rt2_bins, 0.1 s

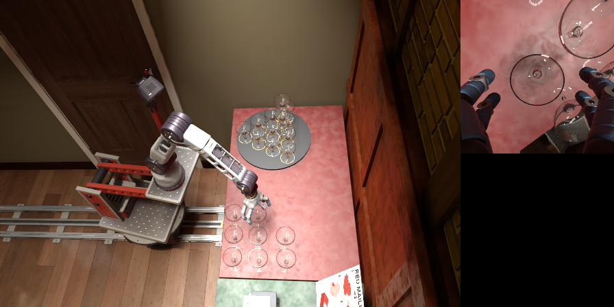R 838 -121 140, 11 -7 -99, -50 -87 0, 111, tips 19 -64 147, 18 64 147, -18 63 147, -18 -63 147. Base. Camera 1168 -876 1852, -27 50 -82, 95 28 -13

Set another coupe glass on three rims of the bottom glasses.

0 128 128 123 128 128 128 61 128 131 128 128 125 128 128 125 128 128 131 128 128 128 128
